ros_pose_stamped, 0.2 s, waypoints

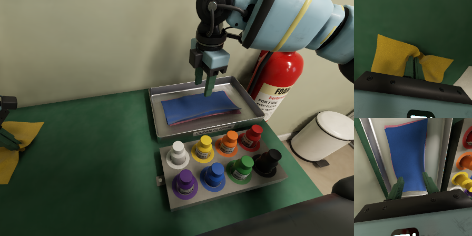R 558 -182 106, -1 0 -100, -99 -14 1, 50. L 544 378 17, 0 0 -100, -100 5 0, 2. Base. Head -14 50. Camera 221 -18 395, 62 -15 -77, -24 -97 0
right_pose: {position: {x: 0.5582, y: -0.1816, z: 0.1059}, orientation: {x: 0.754, y: -0.657, z: -0.004, w: 0.002}}
right_gripper: {position: 0.0497}
left_pose: {position: {x: 0.5437, y: 0.3778, z: 0.0170}, orientation: {x: -0.690, y: 0.724, z: 0.000, w: 0.001}}
left_gripper: {position: 0.0021}
base: {forward: 0.0000, left: 0.0000, turn_left: 0.000}
head: {pan: -0.242, tilt: 0.874}

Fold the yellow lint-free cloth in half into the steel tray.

right_pose: {position: {x: 0.5584, y: -0.1817, z: 0.1057}, orientation: {x: 0.754, y: -0.657, z: -0.004, w: 0.002}}
left_pose: {position: {x: 0.5436, y: 0.3480, z: 0.0170}, orientation: {x: -0.693, y: 0.721, z: 0.000, w: 0.001}}
left_gripper: {position: 0.0034}
base: {forward: -0.0001, left: -0.0001, turn_left: 0.000}
